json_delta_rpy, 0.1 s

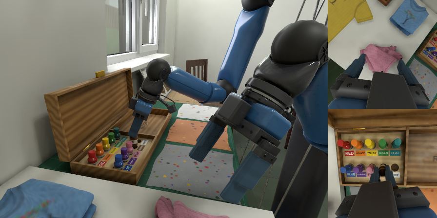R 556 -141 83, 32 -12 -94, -35 -94 0, 19. L 501 261 195, 52 0 -85, -1 -100 0, 94. Base. Camera 670 500 391, -30 -90 -33, -95 31 4

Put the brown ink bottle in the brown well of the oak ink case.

{"right": {"position": {"x": -0.2, "y": -0.4, "z": -1.1}, "grip": 0.15}}
